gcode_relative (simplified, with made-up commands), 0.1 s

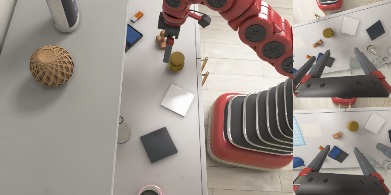R 679 16 236, 0 0 -100, 0 100 0, 80. L 655 170 246, 0 0 -100, 0 100 0, 80. Camera 674 684 962, 2 -42 -91, -99 -16 5

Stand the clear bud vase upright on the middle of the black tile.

T2 G91 G1 X1.0 Y3.1 Z-1.0 A-0.1 B-0.5 C-0.2 S80.0
